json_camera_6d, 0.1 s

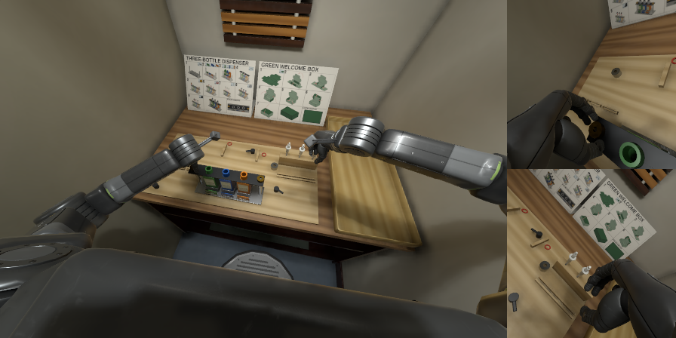R 217 -44 593, 0 57 82, -6 -82 57, 24, tips 14 28 124, 24 66 125, 6 67 125, -10 41 66, -22 39 59. L -239 -9 662, 0 56 83, 69 60 -41, 32, tips 15 -23 124, 23 -70 125, 6 -71 125, -10 -40 66, -21 -39 60. Base. Camera 690, 0 -57 -82
{"right": {"position": [0.217, -0.044, 0.593], "rotation": [-0.998, 0.050, -0.029, -0.057, -0.821, 0.568], "gripper": 0.024, "thumb": [0.014, 0.028, 0.124], "index": [0.024, 0.066, 0.125], "middle": [0.006, 0.067, 0.125], "ring": [-0.010, 0.041, 0.066], "little": [-0.022, 0.039, 0.059]}, "left": {"position": [-0.239, -0.009, 0.662], "rotation": [0.722, -0.571, 0.390, 0.692, 0.596, -0.408], "gripper": 0.032, "thumb": [0.015, -0.023, 0.124], "index": [0.023, -0.070, 0.125], "middle": [0.006, -0.071, 0.125], "ring": [-0.010, -0.040, 0.066], "little": [-0.021, -0.039, 0.060]}, "base": [0.000, 0.000, 0.000]}

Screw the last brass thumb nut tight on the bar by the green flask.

{"right": {"position": [0.217, -0.044, 0.593], "rotation": [-0.998, 0.049, -0.029, -0.057, -0.821, 0.569], "gripper": 0.024, "thumb": [0.014, 0.028, 0.124], "index": [0.024, 0.066, 0.125], "middle": [0.006, 0.067, 0.125], "ring": [-0.010, 0.041, 0.066], "little": [-0.021, 0.039, 0.059]}, "left": {"position": [-0.238, -0.009, 0.662], "rotation": [0.723, -0.570, 0.390, 0.691, 0.596, -0.408], "gripper": 0.024, "thumb": [0.015, -0.027, 0.124], "index": [0.023, -0.066, 0.125], "middle": [0.006, -0.067, 0.125], "ring": [-0.010, -0.040, 0.066], "little": [-0.021, -0.039, 0.060]}, "base": [0.000, 0.000, 0.000]}
